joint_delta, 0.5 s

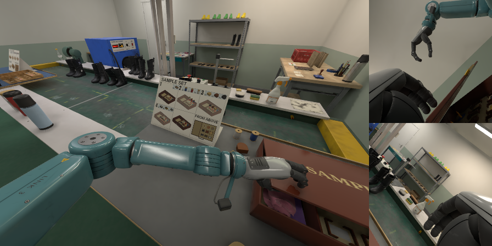R joints 121 128 -61 121 102 -75 1, 268 -545 342, 41 -6 -91, 90 -12 42, 37, tips 15 21 124, 21 73 125, 4 73 125. L joints 83 2 -94 99 43 -4 32, 320 -268 166, -6 -73 -68, 6 68 -73, 37, tips 15 -21 124, 21 -73 125, 4 -73 125. Torso joints 291. Base. Head 0 37. Camera 161 0 489, 80 0 -60, 0 -100 0

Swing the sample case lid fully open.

R525563528491544471446498t500500500i500499500m500499500 L501499500500501498501498t500499500i500500500m499500500 B500500500 E500500
